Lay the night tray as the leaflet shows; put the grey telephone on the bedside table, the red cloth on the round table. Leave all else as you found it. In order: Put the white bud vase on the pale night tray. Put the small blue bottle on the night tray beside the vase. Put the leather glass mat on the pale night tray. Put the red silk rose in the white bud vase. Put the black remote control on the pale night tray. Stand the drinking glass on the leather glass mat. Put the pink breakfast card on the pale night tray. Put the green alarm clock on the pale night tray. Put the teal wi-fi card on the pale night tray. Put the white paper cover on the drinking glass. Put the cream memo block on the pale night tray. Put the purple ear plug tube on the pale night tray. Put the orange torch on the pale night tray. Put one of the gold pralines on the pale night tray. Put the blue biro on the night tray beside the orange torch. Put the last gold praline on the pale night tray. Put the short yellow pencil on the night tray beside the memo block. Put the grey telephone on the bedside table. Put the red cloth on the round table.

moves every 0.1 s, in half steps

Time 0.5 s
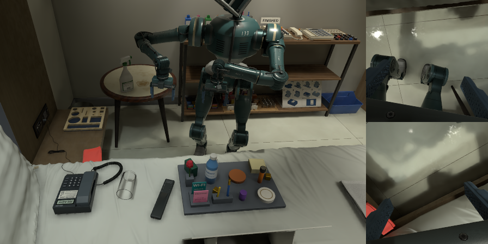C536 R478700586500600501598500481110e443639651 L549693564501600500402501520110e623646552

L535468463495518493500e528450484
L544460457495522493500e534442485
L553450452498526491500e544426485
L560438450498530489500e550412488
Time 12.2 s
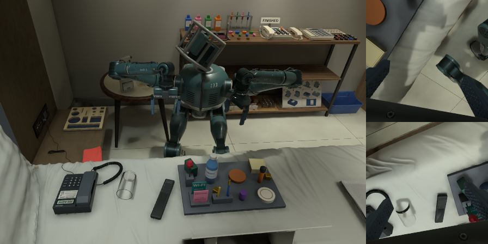C536 R484683519500597474600499498110e420650567 L567684518491600495452500587110e639645550

hold
hold
hold
hold
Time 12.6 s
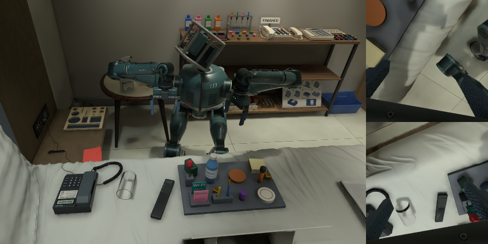C536 R484683519500597474600500499110e420650567 L567684517491599495451500587110e639645549

R500500500500500500460 L498500498500500500460
R500500500500500500460 L493500486500498500460
R500500500500500500460 L486502472500494500460
R500500500500500500460 L474502451500488500460
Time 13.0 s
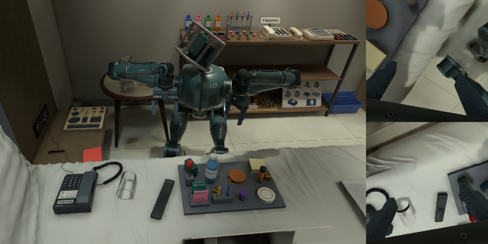C536 R484683519500597474600500498092e420650567 L565684514491599495450500586086e637644548

R500500500500500500460 L464504431500484500460
R500500500500500500460 L455504414500482500462e435488459
R500500500500500500466 L451504407500482500500e425490459
L448504402498480500500e419496458
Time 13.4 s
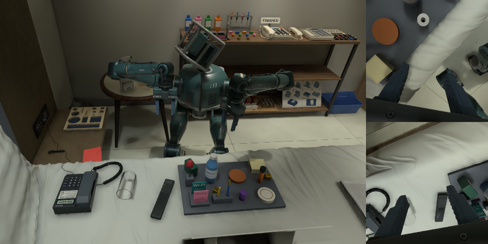C536 R484683519500597474600500498060e420650567 L558684500492600495441499580055e624642539

L448506402498480500500e415504459
L448504402498480502500e409508459
L450504403498480502500e403514464
L452502410498480500500
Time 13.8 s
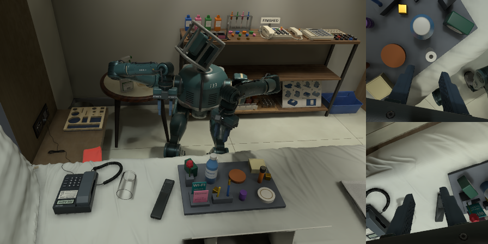C536 R484683519500597474600500498040e420650567 L546685477493600493428499570039e604644530

L456502419498482500500
L468502440498488500500
L480502461498492502500
L490500481
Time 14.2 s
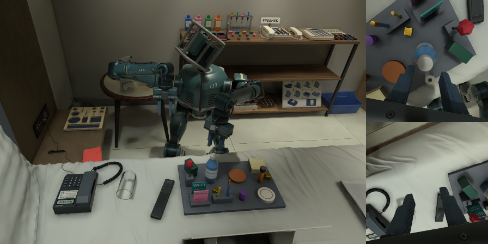C536 R484683519500597474600500498040e420650567 L539685464494599492422500562039e586650526

hold
hold
hold
L502510500
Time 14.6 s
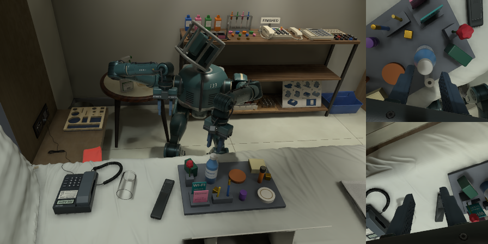C536 R484683519500597474600500498040e420650567 L539686463493599492421500562039e585650526

L506524501
L506542501500500502500
L504550501
L502546500e521508496
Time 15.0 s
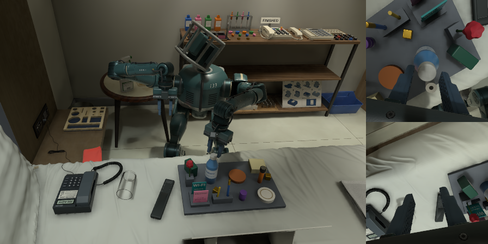C536 R484683519500597474600500498040e420650567 L540695463493599491421499562039e591652525

L500536500
L500522502
L500514500
L500506500
